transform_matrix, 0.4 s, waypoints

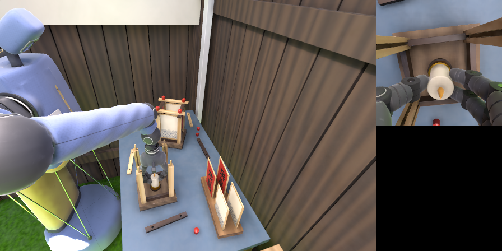R 617 -206 886, 0 0 -100, -99 -12 0, 29, tips 0 -26 176, 15 24 177, -15 25 178. Base. Camera 735 -776 1626, 4 80 -60, 100 -1 5
matrix: 0.122 -0.993 0.002 0.617 -0.993 -0.122 -0.001 -0.206 0.002 -0.001 -1.000 0.886; gripper: 0.029; thumb: 0.000 -0.026 0.176; index: 0.015 0.024 0.177; middle: -0.015 0.025 0.178
base: 0.000 0.000 0.000

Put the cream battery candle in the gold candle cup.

matrix: 0.122 -0.993 0.002 0.617 -0.993 -0.122 -0.001 -0.206 0.002 -0.002 -1.000 0.886; gripper: 0.034; thumb: 0.000 -0.030 0.177; index: 0.015 0.027 0.178; middle: -0.015 0.028 0.179
